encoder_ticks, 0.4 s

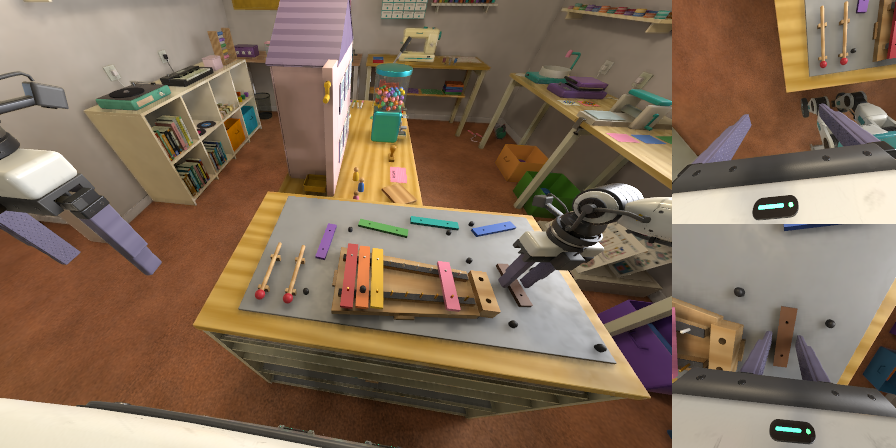R joints 96 58 -118 85 -84 67 17, 489 -399 27, 0 0 -100, 12 -99 0, 45. L joints 128 88 -100 128 109 -111 43, 293 373 259, 0 0 -100, 0 -100 0, 128. Torso joints 365. Base. Head 8 47. Camera 149 11 534, 68 9 -73, 13 -99 0
3138,2713,707,3011,1088,2816,2246,45,3504,3047,906,3502,3286,790,2541,128,365,0,0,2048,2135,2578

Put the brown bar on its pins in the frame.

3139,2713,706,3012,1087,2816,2248,0,3504,3047,906,3502,3286,790,2541,128,365,0,0,2048,2135,2578
